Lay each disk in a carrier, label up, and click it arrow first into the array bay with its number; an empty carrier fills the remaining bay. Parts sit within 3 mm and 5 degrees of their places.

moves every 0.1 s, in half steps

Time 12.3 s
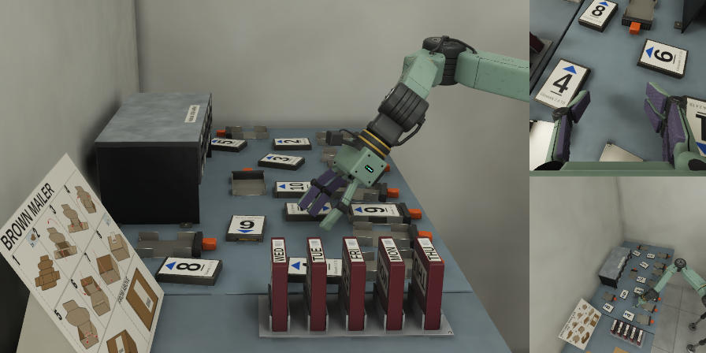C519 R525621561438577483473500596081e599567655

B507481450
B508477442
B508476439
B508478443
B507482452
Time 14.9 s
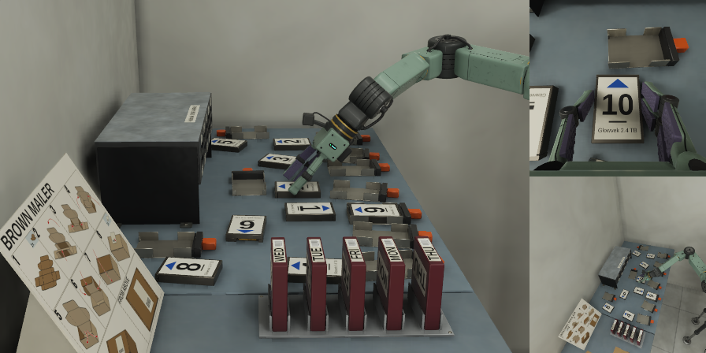C519 R518630631436577500500500600070e613573701

hold
hold
hold
R498496501
R500478500
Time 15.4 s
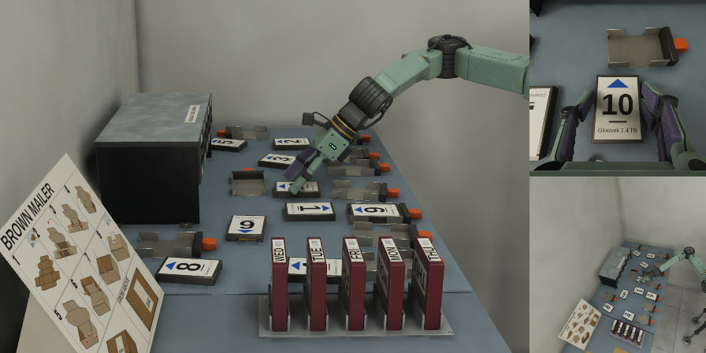C519 R518630631436577500500500600069e613573701

R502456504
R511444524
R522442552501498502500
R536456585e583474543
R547474606500498500500e609486552
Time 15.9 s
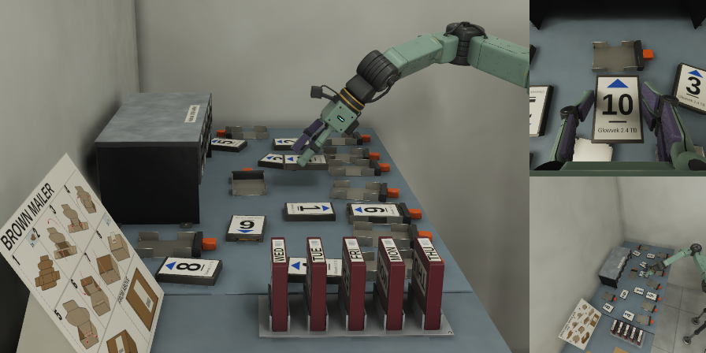C519 R524617645435576500499500600069e624566707

R557492612e617500547
R562504608500498500500e616506536
R562514587e606508526
R559520566
R551524538
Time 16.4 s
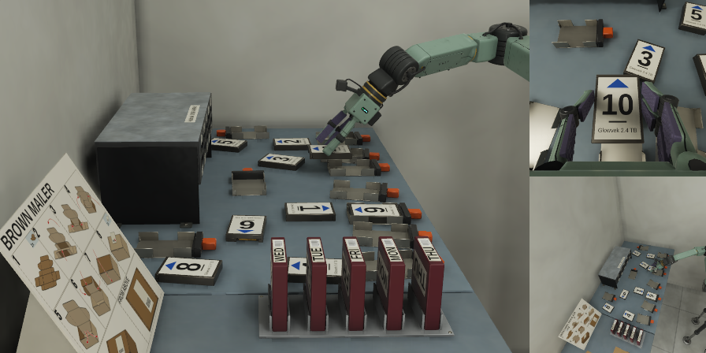C519 R540620668435576499498500600069e654568717

R544522517
R524512503
hold
R500500500
hold
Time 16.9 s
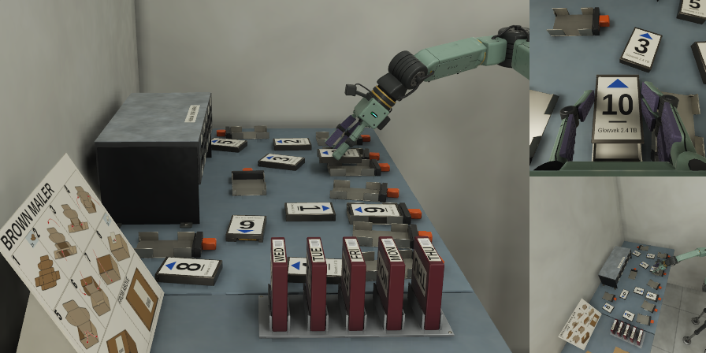C519 R544623669436576499498500600069e661569717

R504500500
R522506499500500504500
R539512501499500510500
R537514500
R521516500499500503500
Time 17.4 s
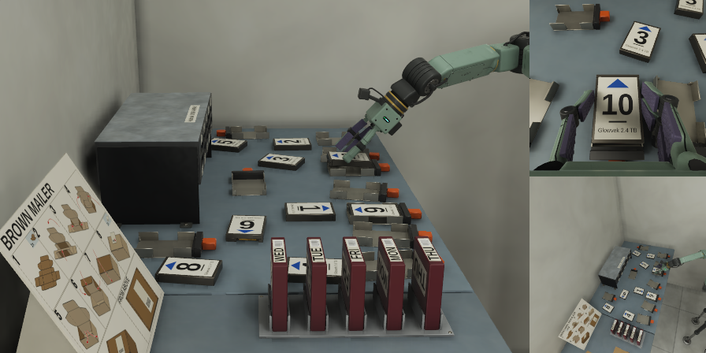C519 R551625669432573498498500600069e669573718

R511518499
R509516500501500497500
R504514500501500493500
R498516501501500490500
hold
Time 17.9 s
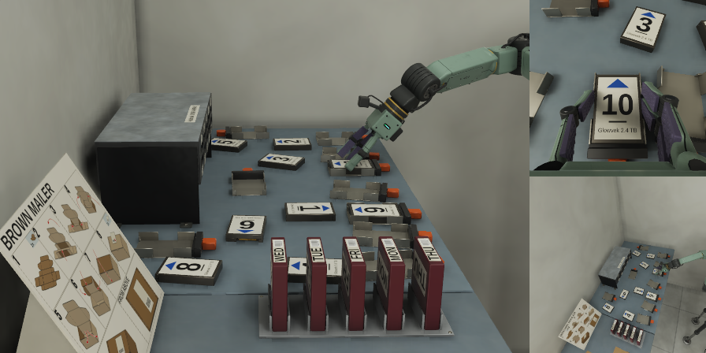C519 R552630669436577499498500600069e668574718

R500502500
hold
hold
R500500500500500500512
R500500500
hold
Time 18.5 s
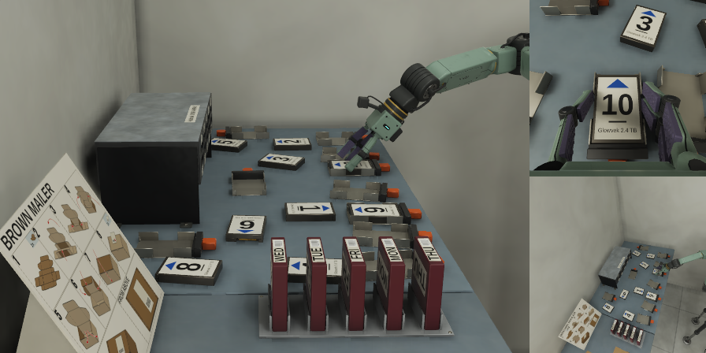C519 R552630669436577499498500600075e668574718

hold
R500498500
R500480500e499480498
R496458500500502500500e496464497
R477444508500506500500
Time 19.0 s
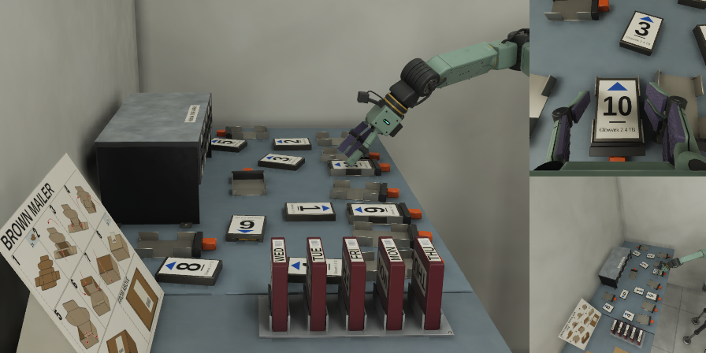C519 R551624670436577500499500600081e666568717

R451440515500512500500
R418448525499522498500
R393462534500528500500
R382478538501530502500
R380492539501532502500
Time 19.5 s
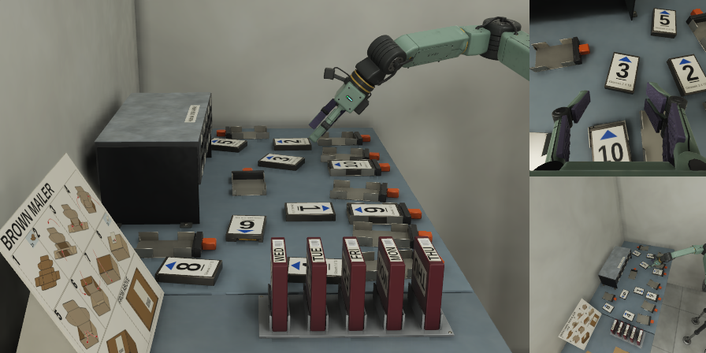C519 R529613677437577512518500598081e646564715

R393510534501528502500e402502472
R417526528501522502500
R449536519501514502500
R475542509501508502500
R493528504
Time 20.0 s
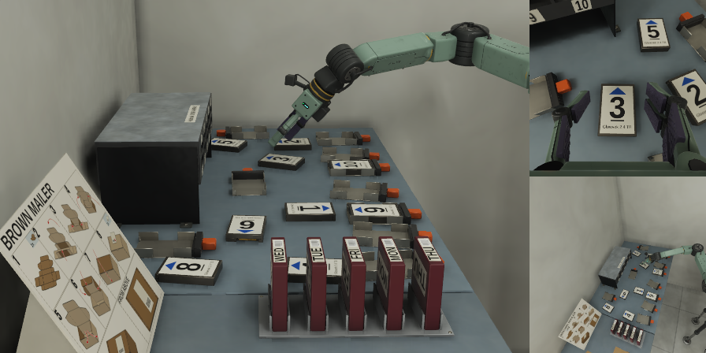C519 R510620683440577523535500594081e627567709

hold
hold
R500502500
hold
hold
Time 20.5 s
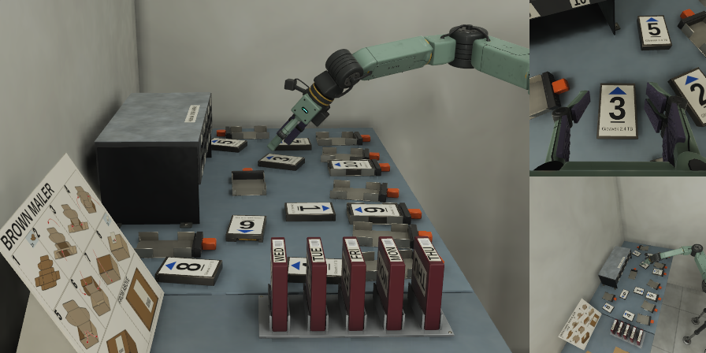C519 R510621683440576523536500593081e627568709

R500522500
R500544500
R500548500
R500534500
R500516500
